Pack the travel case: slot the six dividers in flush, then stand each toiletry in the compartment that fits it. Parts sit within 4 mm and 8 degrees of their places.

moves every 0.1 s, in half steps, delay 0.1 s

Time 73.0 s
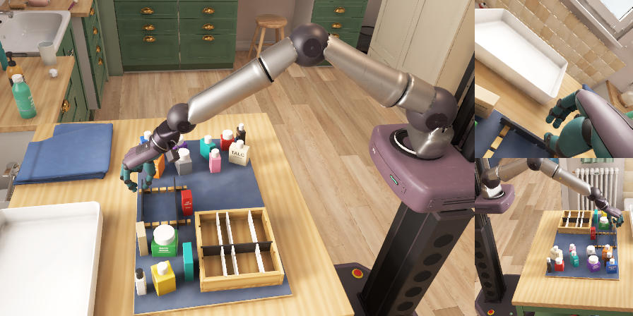C539 R446689449496600499402496482012t514533624i524560625m506560625r490540566l479539560e549591471

R502552500
R502574500
R502576500
R502564500
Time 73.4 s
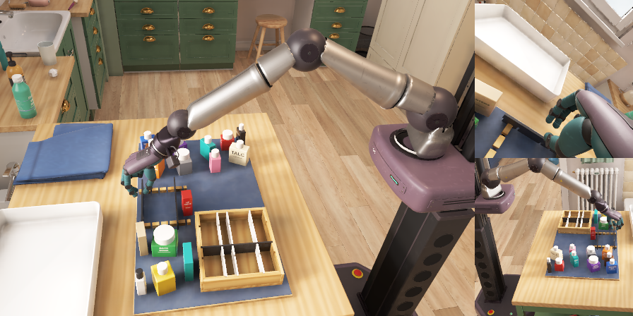C539 R446696449496600499402496482012t514533624i524560625m506560625r490540566l479539560e546597471

R504552501
R502534500
R502522500t501504500i500496500m500496500
R502512500
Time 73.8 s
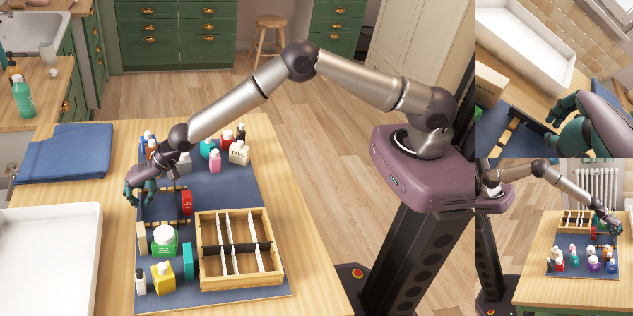C539 R446704449496600499402496482012t514533624i524560625m506560625r490540566l479539560e545602470

R502506500i500496500m500496500
Rt500503500i500496500m500496500
Ri500496500m500496500
Rt500503500i500495500m500496500
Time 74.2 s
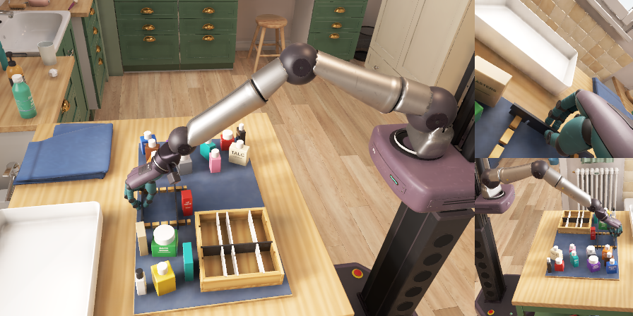C539 R446706449496600499402496482004t515537624i524556625m506556625r490540566l479539560e545603470

Rt500499500i500499500m500500499
Rt501505499i499499499m500499499r500500499l500500499
Rt501509497i499498498m500497498r500500497l500500497
Rt501511496i499496498m500496498
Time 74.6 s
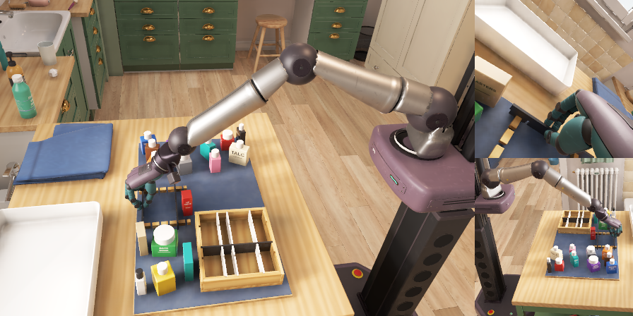C539 R446706449496600499402496482001t515537624i524554625m506554625r490540565l479539559e545603470

R502490500m500495498r500500497
R504478501i499495499m499494498r500500497l501501498
R507454497498496500500l501501498
R513432494498492500500r500500497l501501498
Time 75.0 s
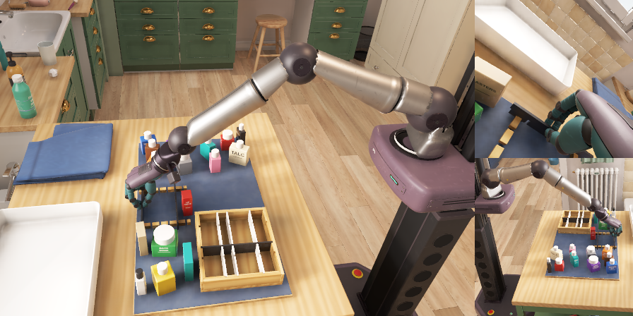C539 R446704449496600499402496482000t515539623i524553625m506553625r490540562l479540556e545601470

R527412487500484500500r500500497l500500498
R541400478500476500500
R559406469500466500500r500501497l500500498
R571422459500458500500
